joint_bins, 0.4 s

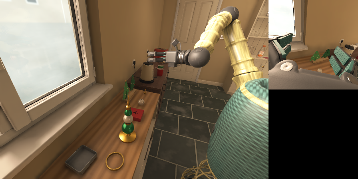R joints 147 26 72 136 59 93 123, 586 2 497, 98 -12 -18, -15 -98 -14, 112. Torso joints 524. Camera 264 637 665, 51 -71 -48, -80 -60 4

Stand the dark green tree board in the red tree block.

124 131 122 127 122 125 127 255 128
